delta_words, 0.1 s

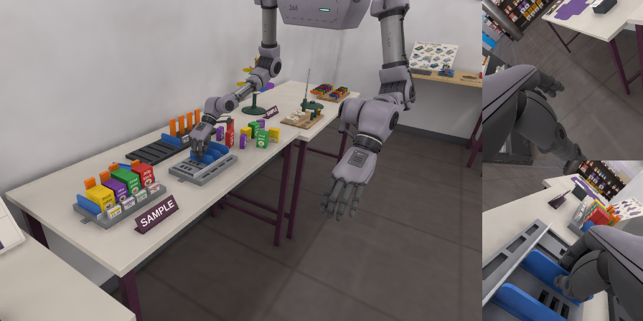R -141 608 1157, -6 99 -9, -50 -11 -86, 0, tips 15 42 123, 21 54 125, 5 53 124, -12 43 56, -28 40 51. L 258 440 627, 0 100 0, 66 0 75, 96, tips 15 12 123, 26 -105 124, 5 -106 125, -16 -106 122, -40 -102 103. Base. Camera 660, 2 47 88, 100 -4 0

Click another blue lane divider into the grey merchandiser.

R right 9 down 15 away 9 tipaway 0 open 1t508542471i498473485m500477484r500500499l500501499 L right 1 away 1
